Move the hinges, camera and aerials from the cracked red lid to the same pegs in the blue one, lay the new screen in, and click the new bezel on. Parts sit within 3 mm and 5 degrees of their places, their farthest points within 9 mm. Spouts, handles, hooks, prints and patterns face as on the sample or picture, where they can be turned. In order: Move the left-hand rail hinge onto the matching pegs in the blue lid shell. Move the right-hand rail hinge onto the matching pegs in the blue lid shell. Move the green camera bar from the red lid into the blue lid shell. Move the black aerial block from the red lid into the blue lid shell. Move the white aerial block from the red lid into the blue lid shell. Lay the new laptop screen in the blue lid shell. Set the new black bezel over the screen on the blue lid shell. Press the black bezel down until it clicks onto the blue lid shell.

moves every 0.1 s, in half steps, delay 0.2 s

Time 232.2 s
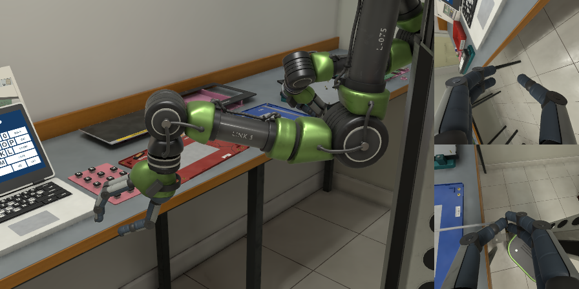C523 R574633615557574536564489424000t500493644i512506646m488506646e637576605 L453631469430571495571571505036t500527645i512474646m488474646e565592482

B495463500
B497476500
B499489500
B501489500
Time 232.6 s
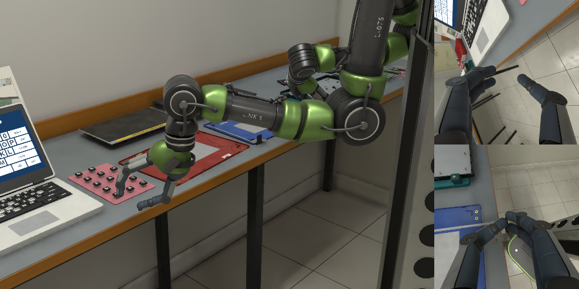C523 R579633635557574536563489424000t500493644i512506646m488506646e641576622 L457631488430571495571571505036t500527645i512474646m488474646e569592498

Ri500483491 B501477499
B502464500
B502461500
B501467500
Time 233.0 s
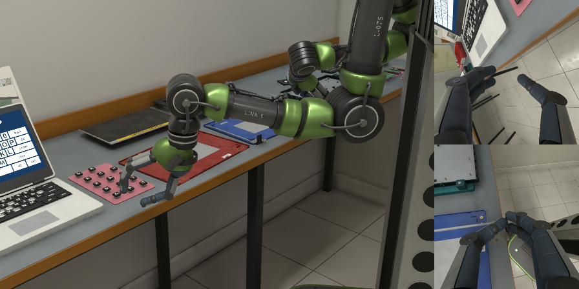C523 R580632639557573537563489423000t500493644i512506646m488506646e642576630 L457632493430571496571570506036t500527645i512474646m488474646e570592507

B500482499
hold
hold
hold
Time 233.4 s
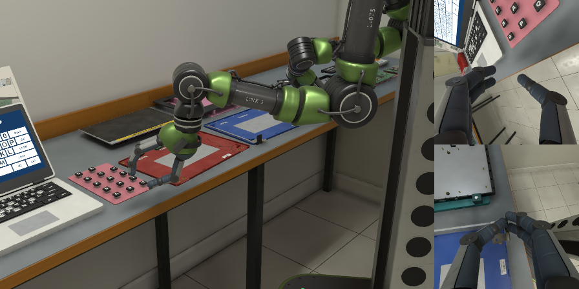C523 R582633656557574535563488423000t500493644i512506646m488506646e643576640 L459630509430571495571571504036t500527645i512474646m488474646e570592517

hold
hold
hold
hold
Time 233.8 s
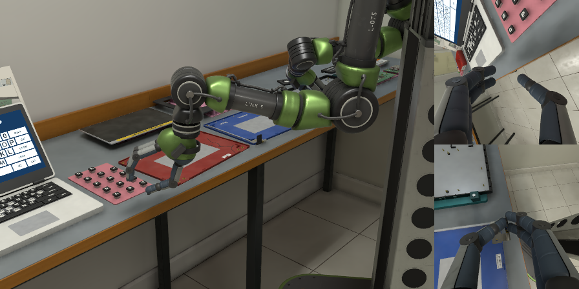C523 R581632651557574537563489423000t500493644i512506646m488506646e643576639 L459632504430571496571570505036t500527645i512474646m488474646e570592516

hold
hold
hold
hold
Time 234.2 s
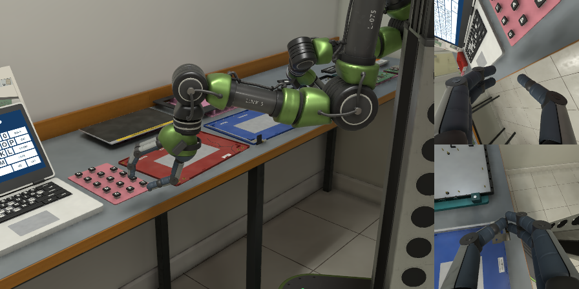C523 R581633653557574536563489423000t500493644i512506646m488506646e643576639 L459631506430571496571571505036t500527645i512474646m488474646e570592516

hold
R500512500t500516492
R499524498
R497532497500500498500
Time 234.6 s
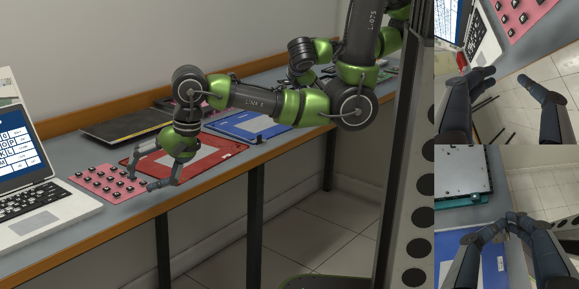C523 R581632652557574536563489423000t500493644i512506646m488506646e643576639 L459631506430571496571571505036t500527645i512474646m488474646e570592516

R497532497
R497526497
R499516498
hold
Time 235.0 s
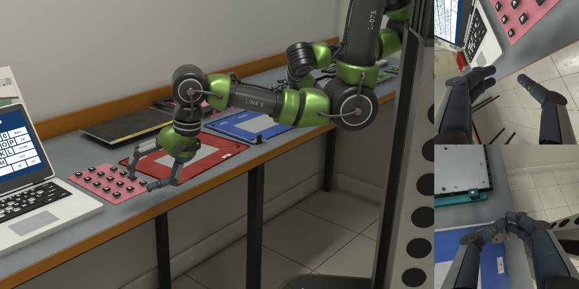C523 R580637652558573536563488423000t500493644i512506646m488506646e641577639 L459631506430571496571570505036t500527645i512474646m488474646e570592516

hold
hold
hold
R502518500
R502536500502502500500
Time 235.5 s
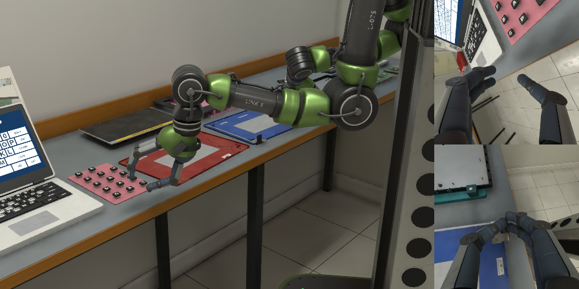C523 R580639652558573536563488423000t500493644i512506646m488506646e641578639 L459631506430571496571571505036t500527645i512474646m488474646e570592516

R502540500
R502534500
R502526500
R500520500
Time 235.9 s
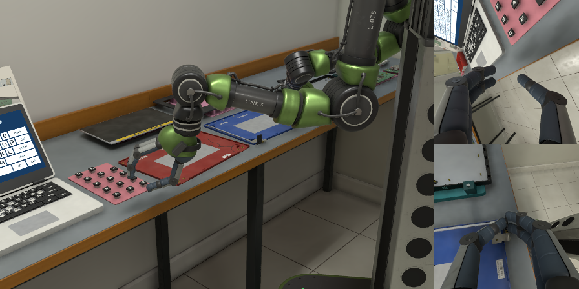C523 R580644652558573536563489423000t500493644i512506646m488506646e639578639 L459631506430571496571570505036t500527645i512474646m488474646e570592516

R500514500
R500510500
hold
hold
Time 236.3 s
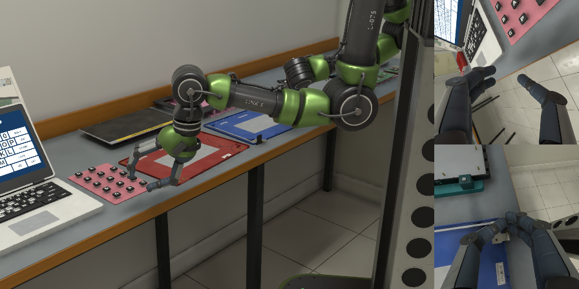C523 R580647652558573536563489423000t500493644i512506646m488506646e639579638 L459631506430571496571571505036t500527645i512474646m488474646e570592516

hold
Rt500512494i500487494m500489495
Rt500504498i500495498m500496498
Rt500499500i500501500m500501500
Rt500498500i500502500m500502500
Rt500497500i500503500m500503500
Rt500496500i500504500m500504500
Rt500495501i500506500m500506500
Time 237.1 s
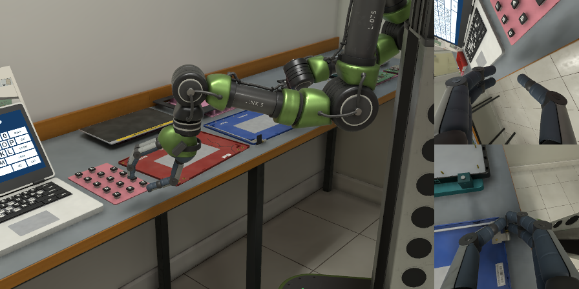C523 R580647652558573536563489423000t500491644i512508647m488508646e639579638 L459631506430571496571571505036t500527645i512474646m488474646e570592516

hold
hold
hold
Rt500499500
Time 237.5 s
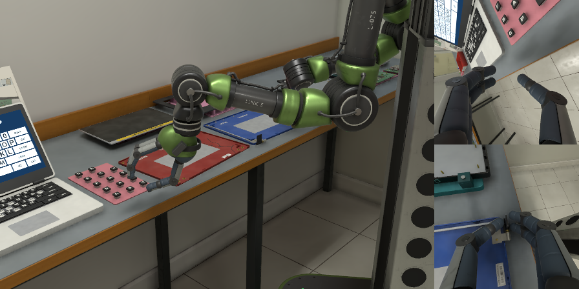C523 R580647652558573536563489423011t500486645i512513646m488514646e639579638 L459631506430571496571571505036t500527645i512474646m488474646e570592516

hold
R502496500
R502482500
R502464500
R502446499
R502436499
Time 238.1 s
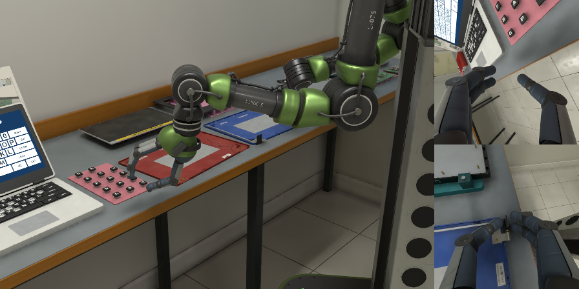C523 R580646652558573536563489423013t500485645i512514647m488515646e639579638 L459631506430571496571571505036t500527645i512474646m488474646e570592516

R502448499
R502468500
hold
R502494500
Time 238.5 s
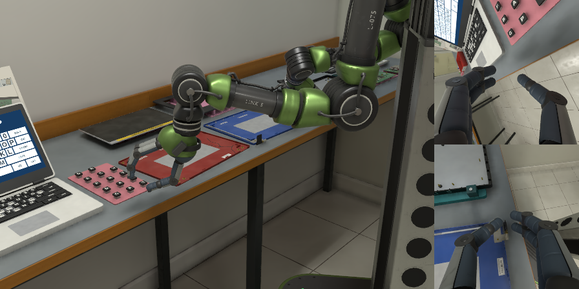C523 R580637652558573536563489423013t500485645i512514647m488515646e641577639 L459631506430571496571571505036t500527645i512474646m488474646e570592516

hold
hold
hold
Rt500499500
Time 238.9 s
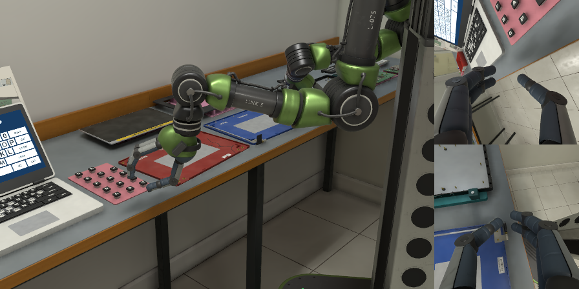C523 R580636652558573536563489423013t500485645i512514647m488515646e641577639 L459631506430571496571571505036t500527645i512474646m488474646e570592516

Rt500491503i500509503m500508503
Rt500472506i500528506m500528506
Rt500455503i500545503m500547503
Rt500454498i500545498m500549498
Rt500466494i500535494m500534494
Rm500517495
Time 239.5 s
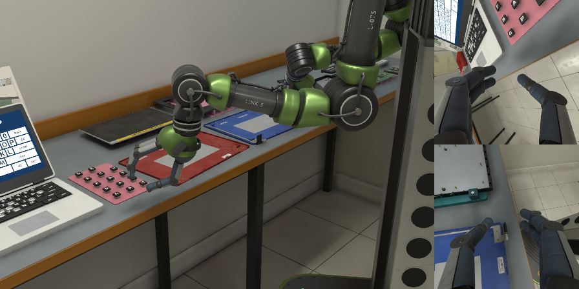C523 R580636652558573536563489423081t500450651i512548652m488549652e641577639 L459631506430571496571571505036t500527645i512474646m488474646e570592516

hold
Ri500503499
R498498500t500504500i500497500m500497500 L501500502
R483496492498498501500t500512500i500488500m500488500 L502500511500506500500
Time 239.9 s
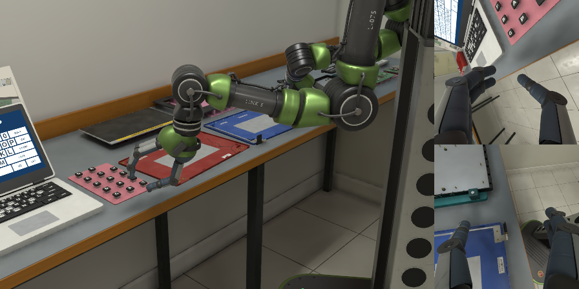C523 R580636652558573536563489423126t500426645i512573647m488573647e641577639 L459631506430571496571571505036t500527645i512474646m488474646e570592516

R462492485495496505500t500512500 L503500521500512500500
R444488476492494506500t500511499i500490499m500490499 L505500532500520500500
R431488471492494508500t500511499i500490499m500490499 L507500541502524500500
R418488464491492510500t500512500i500489500m500489500 L507502547502528500500
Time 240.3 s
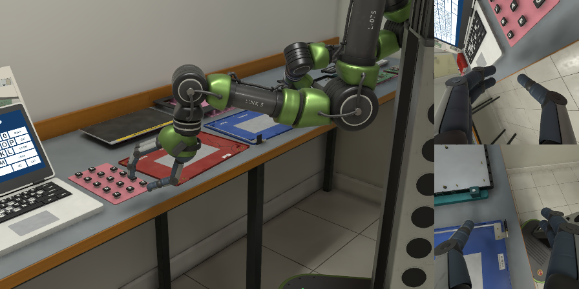C523 R577635651556574536564489424108t500437646i512562647m488562647e638579639 L459631508430571498571570502036t500527645i512474646m488474646e571592516

R412490463491492512500t500513500i500488500m500488500 L506502551502530500500
R406492461489492514500t500513495i500488497m500488497 L506502555502532500500
R406494461489492514500t500513490i500488493m500488493 L505502557501532502500
R405496459489492514500t500514485i500487487m500487486 L507502557501534502500
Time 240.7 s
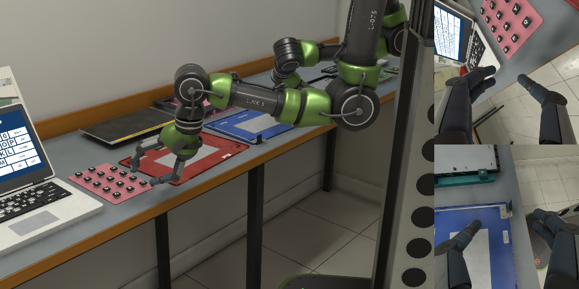C523 R564634645551579535567489427080t500452645i512549647m488549647e628584637 L460632515430571509570571492036t500527645i512474646m488474646e572592517

R405498459489492512500t500512489i500488487m500488487 L507502557501534502500
R405498459489492514500t500511493i500489491m500489491 L507500557502534500500
R404500461487492513500t500510498i500490496m500489497 L507500557502532500500
R406500461487492513500t500512499i500491499m500490499 L507500557502532500500
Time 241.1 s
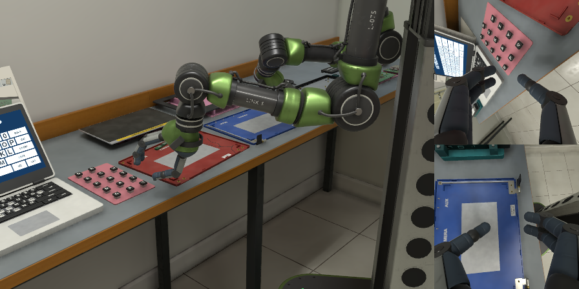C523 R548634639544584532571489431046t500469631i512532633m488532632e617589634 L461632525432570523567571480036t500527645i512474646m488474646e572592517

R406500461489492514500t500512500i500488500m500488500 L507502557501532502500
R407502459489492514500t500505500i500488500m500489500 L507500557501534502500
R405502459489492514500t500505500i500495500m500495500 L507500557501534502500
R404504461487492513500t500504500i500495500m500495500 L505500557501534502500
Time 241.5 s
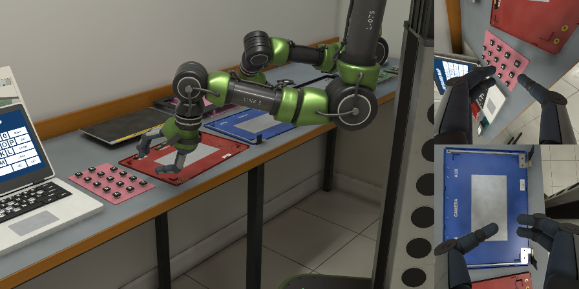C523 R532634632536589527575490435020t500482630i512520631m488519631e606591631 L462633535437570535562572469036t500527645i512474646m488474646e571592517

R404504461487492513500t500504498i500498498m500498498 L505502557501532502500
R406504461488494516500t500502500i500497500m500498500 L507502559501532502500
R406504461488494516500t500504498i500497499m500497499 L507502559501532502500
R406504461488494516500t500500501i500499501m500499501 L507502559502534500500
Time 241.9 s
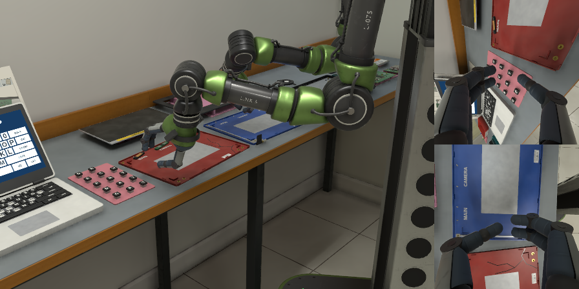C523 R516635626529593523578491439010t500487629i512514630m488513630e595592627 L462633544444569546554573458036t500527645i512474646m488474646e569592518

R404504461487492513500 L507502557502534500500
R404506461487492513500 L507500559501534502500
R406506461489492514500 L507502559503532503500
R406508461488494516500 L505500559503532503500
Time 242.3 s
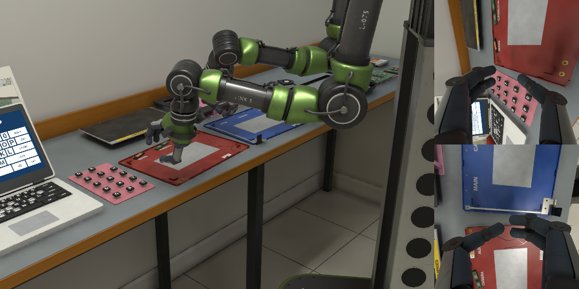C523 R501636619521596517581493442008t500487629i512513631m488512631e584592624 L463633554453568557545573449036t500527645i512474646m488474646e566592518

R406508461488494516500 L505500559503532503500
R406510461486494515500 L507502559501534502500
R406510461486494515500 L507502559501534502500
R408514462486494515500 L505502559501532502500
